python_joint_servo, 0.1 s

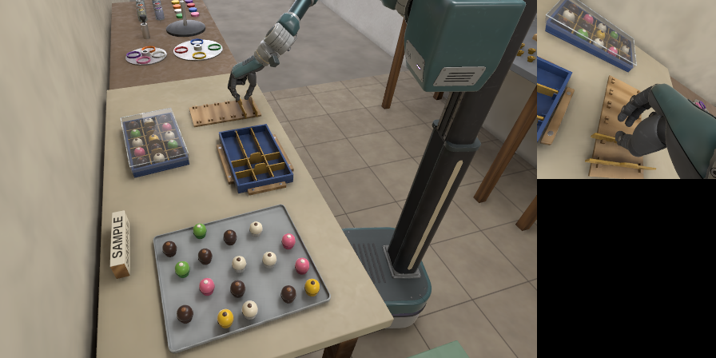R joints 96 58 -122 112 -146 47 -97, 559 -209 935, 9 0 -100, 100 2 9, 14, tips 15 33 124, 23 61 126, 6 61 125, -10 40 66, -21 40 59. Torso joints 757. Base. Camera 507 874 1559, -3 -73 -68, -100 3 0
arm.servo_j([1.669, 1.015, -2.131, 1.954, -2.549, 0.818, -1.701])
arm.gripper.move(0.014)
arm.move_thumb(0.015, 0.033, 0.124)
arm.move_index(0.023, 0.061, 0.126)
arm.move_middle(0.006, 0.061, 0.125)
arm.move_ring(-0.010, 0.040, 0.066)
arm.move_little(-0.021, 0.040, 0.059)
torso.move(0.757)
base.move(0.000, 0.000, 0.000)

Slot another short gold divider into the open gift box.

arm.servo_j([1.691, 1.101, -2.151, 1.872, -2.401, 0.586, -2.040])
torso.move(0.754)
